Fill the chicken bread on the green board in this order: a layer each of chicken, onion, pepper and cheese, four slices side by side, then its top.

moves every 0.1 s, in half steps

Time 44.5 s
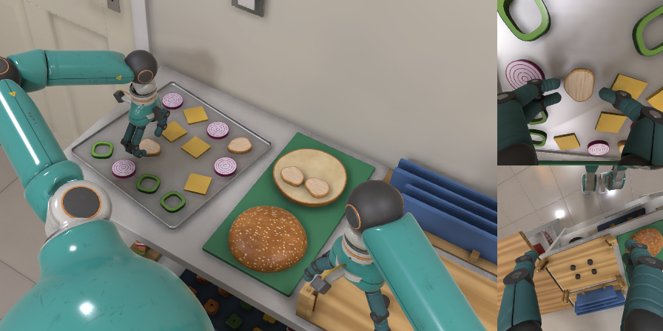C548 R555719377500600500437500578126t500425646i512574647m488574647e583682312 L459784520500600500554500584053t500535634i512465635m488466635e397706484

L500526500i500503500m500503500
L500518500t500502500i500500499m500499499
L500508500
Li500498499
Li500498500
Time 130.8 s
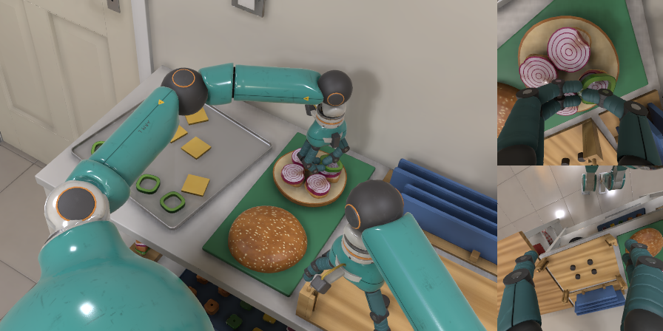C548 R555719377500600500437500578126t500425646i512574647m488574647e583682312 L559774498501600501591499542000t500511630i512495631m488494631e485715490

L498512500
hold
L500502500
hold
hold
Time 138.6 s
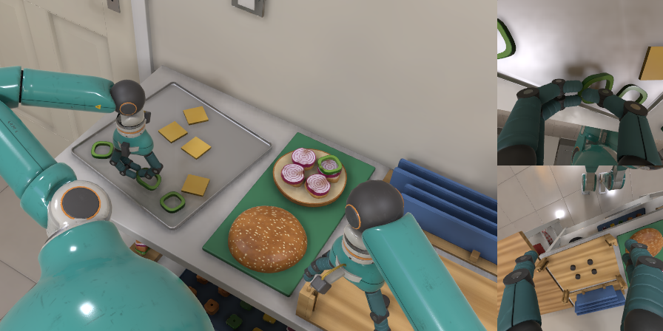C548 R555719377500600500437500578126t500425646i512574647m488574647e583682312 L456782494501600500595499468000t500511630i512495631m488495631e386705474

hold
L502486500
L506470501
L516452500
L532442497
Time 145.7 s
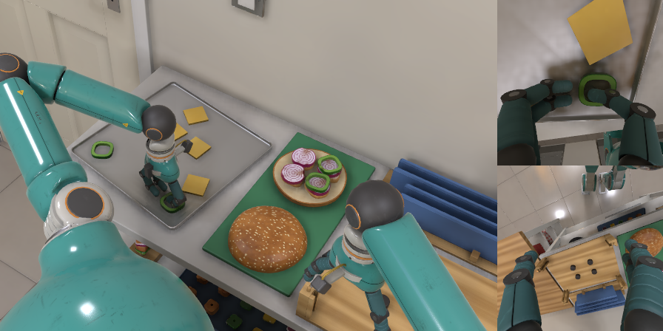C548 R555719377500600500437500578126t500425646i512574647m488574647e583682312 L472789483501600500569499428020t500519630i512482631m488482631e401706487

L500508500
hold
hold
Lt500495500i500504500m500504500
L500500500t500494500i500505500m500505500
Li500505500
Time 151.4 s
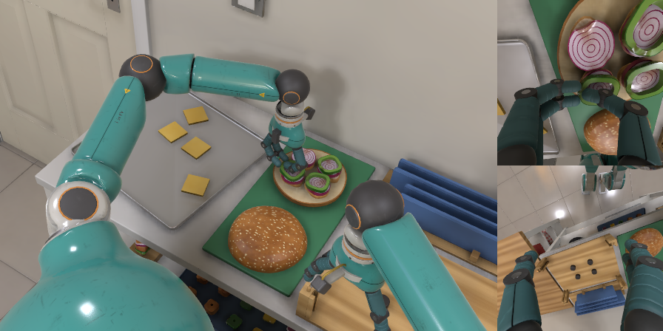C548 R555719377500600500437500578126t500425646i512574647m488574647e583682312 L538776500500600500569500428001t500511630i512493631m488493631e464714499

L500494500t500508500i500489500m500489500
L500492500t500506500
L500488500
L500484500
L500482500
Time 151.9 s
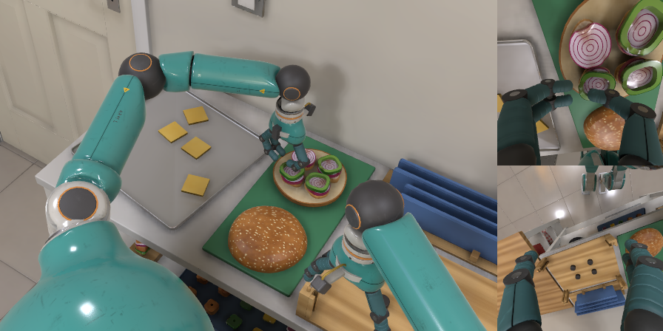C548 R555719377500600500437500578126t500425646i512574647m488574647e583682312 L538773500501600500569499428020t500519629i512482631m488482631e464713499

L500476500
L496472501
L479476505500504500500
L455484510500510500500
L432490518500516500500
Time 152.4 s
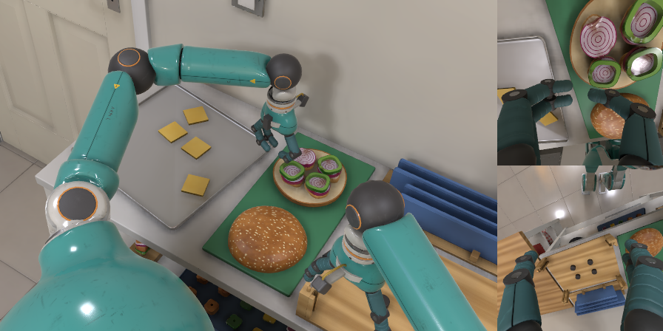C548 R556719377500600500437500578126t500425646i512574647m488574647e583682312 L533767501501600500567499426020t500519629i512482631m488482631e459710499

L417496521500518500500e418488509
L404500522498518500500
L399500523498518500500
L395500524500518500500
L395500524500518500500
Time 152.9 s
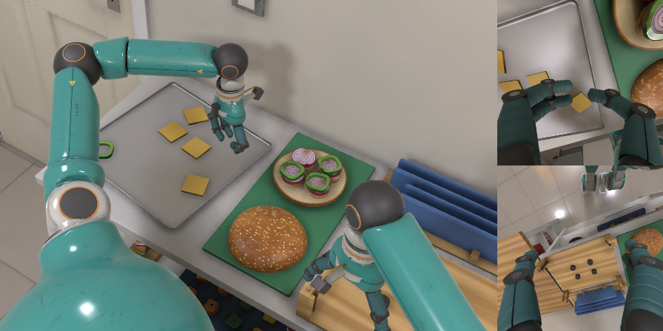C548 R555719377500600500437500578126t500425646i512574647m488574647e583682312 L507766507501600500553499415020t500519629i512482631m488482631e433708500

L395500524500518502500
L395500524498520502500
L395500524498520502500
L395500526500518500500
L397500524500518500500
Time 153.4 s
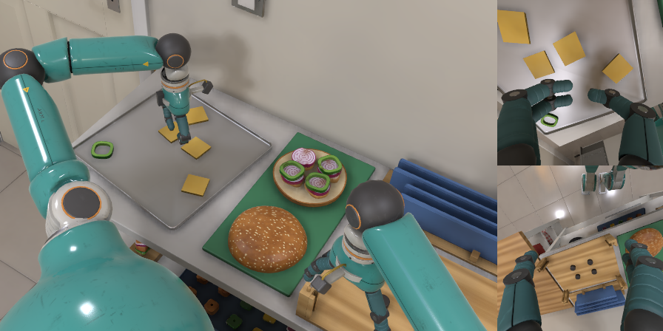C548 R555719377500600500437500578126t500425646i512574647m488574647e583682312 L475766513501600500535499406020t500519629i512482631m488482631e407706490

L397500524500518500500
L395500524500518502500e431496450
L395504524498518502500
L397510524498520500500
L399520523500520500500
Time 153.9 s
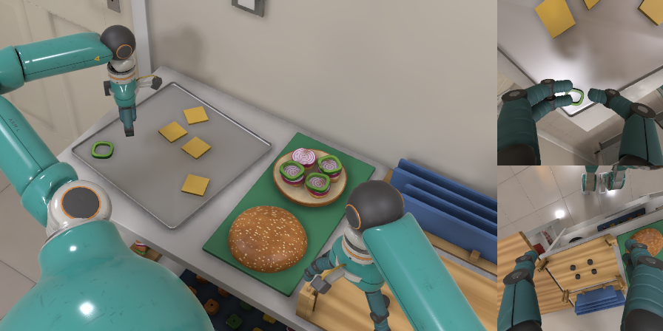C548 R555719377500600500437500578126t500425646i512574647m488574647e583682312 L446768519501600499518499402020t500519629i512482631m488482631e389704476

L408532521500518500500
L422542518500518502500
L446546514500518502500
L465544510500518500500e492506494
L482534504500516500500e495508497
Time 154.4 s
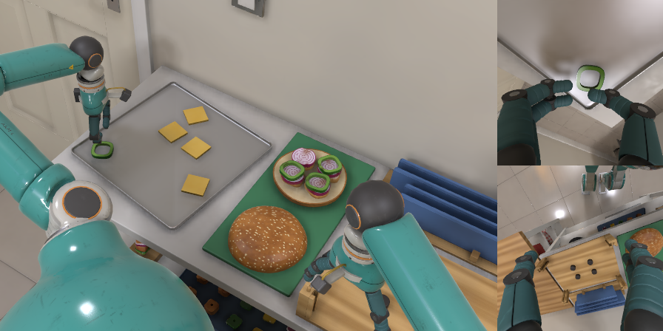C548 R555719377500600500437500578126t500425646i512574647m488574647e583682312 L430779523500600499501498400020t500519629i512482631m488482631e383704469

L494522501502512500500
L500512500
L500504500500502502500
L500500500
hold
L502500500
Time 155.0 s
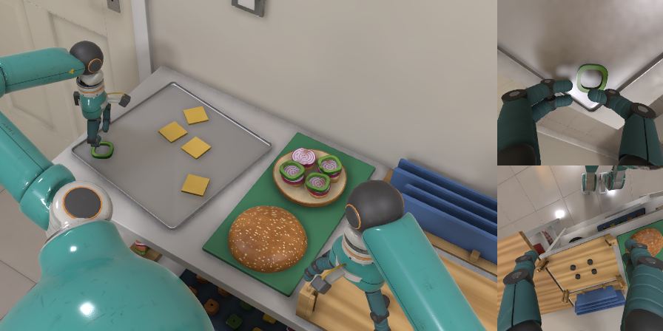C548 R555719377500600500437500578126t500425646i512574647m488574647e583682312 L429781523500600499497499400020t500519629i512482631m488482631e383704469

L504510501
L505522503500502500500
L505530505500504500500
L505532505
L502526502
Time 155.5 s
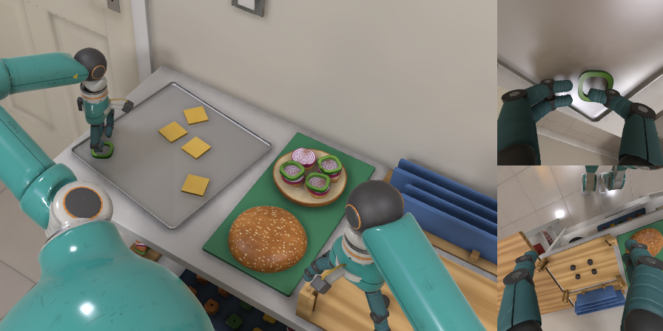C548 R555719377500600500437500578126t500425646i512574647m488574647e583682312 L431787523500600499495499400020t500519629i512482631m488482631e385705472

L500516500
L500508500
hold
hold
Lt500495500i500505500m500504500
Lt500494500m500505500
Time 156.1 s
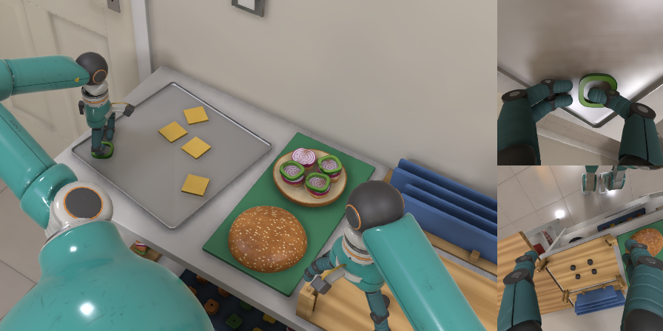C548 R555719377500600500437500578126t500425646i512574647m488574647e583682312 L431789524500600499495499400019t500519629i512482631m488483630e385705472

L500500500i500505500
Lt500496500i500505500m500505500
Lt500497500i500505500m500505500
Lt500497500i500505500m500505500
Lt500497500i500505500m500505500
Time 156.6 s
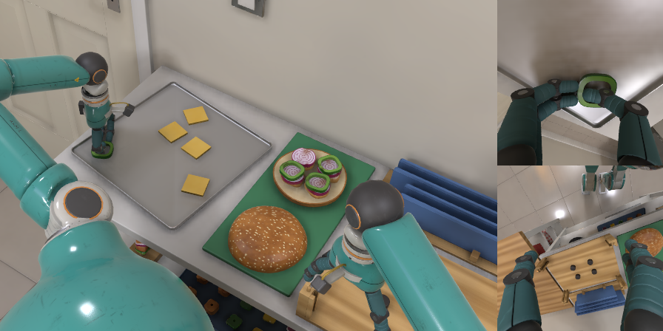C548 R555719377500600500437500578126t500425646i512574647m488574647e583682312 L431789524500600499495499400005t500512630i512490631m488490631e385705472

Lt500496500i500505500m500505500
Lt500496500i500506500m500505500
Lt500498499i500506499m500506499
Lt500500499i500507499m500506499
Lt500498498i500502498m500502498
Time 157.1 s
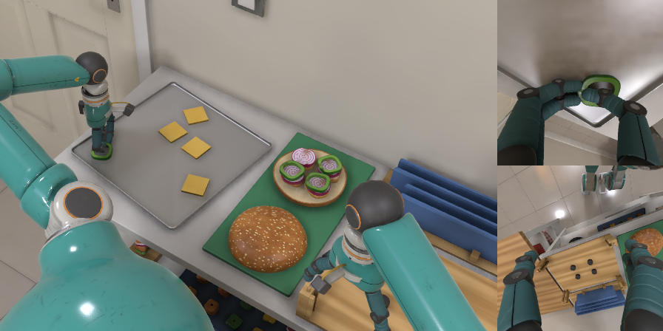C548 R555719377500600500437500578126t500425646i512574647m488574647e583682312 L431789524500600499495499400000t500511631i512495632m488495632e385705472

Li500502498
L500498500
L500494500
L500490500m500502499
L500486500
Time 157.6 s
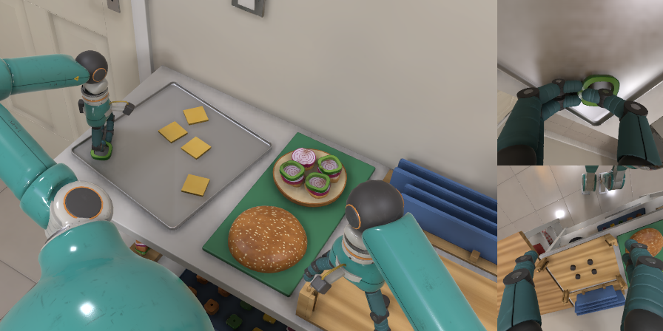C548 R555719377500600500437500578126t500425646i512574647m488574647e583682312 L431788524500600499495499400000t500511630i512495632m488494631e385704472

L500478500
L500474500
L500476500
L500482500
L500490500
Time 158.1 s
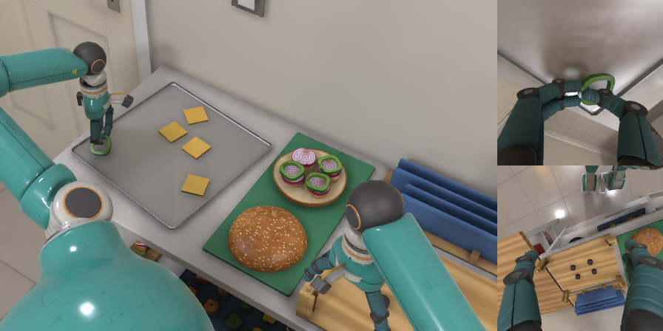C548 R555719377500600500437500578126t500425646i512574647m488574647e583682312 L431782524500600499495499400000t500511630i512495631m488494631e384704471

hold
hold
hold
hold
L502486500500494500500e496506499
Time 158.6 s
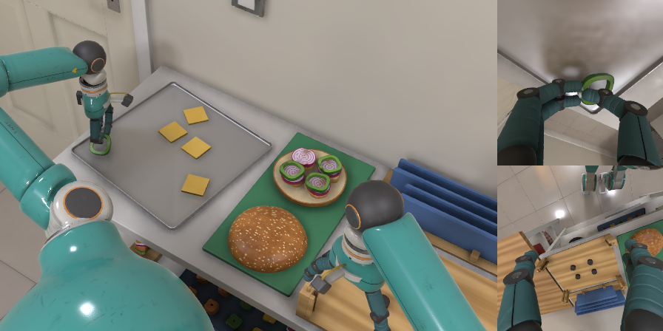C548 R555719377500600500437500578126t500425646i512574647m488574647e583682312 L431782524500600499495499400000t500511630i512495631m488494631e384704470

L506470499500488500500
L516454498500482500500
L532444495500476500500
L558444493500474500500
L582456489500476500500
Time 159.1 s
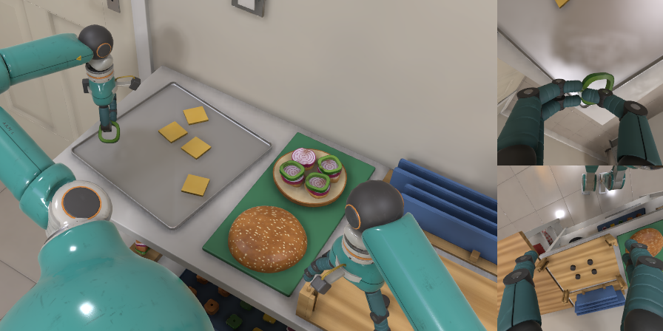C548 R555719377500600500437500578126t500425646i512574647m488574647e583682312 L438769523500600500514500401000t500511630i512495631m488494631e385704472

L598476488500476500500
L604492486500476500500
L604500486500476498500
L604500486500476498500
L604500486500474500500
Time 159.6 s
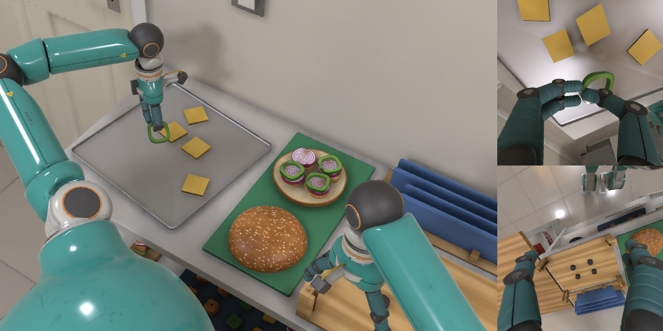C548 R555719377500600500437500578126t500425646i512574647m488574647e583682312 L466766520500600499535499407000t500511630i512495631m488494631e400705486

L604500486500474500500
L604500488500476500500
L604500488500476500500e589508537
L606500486500476498500
L604498486502476498500
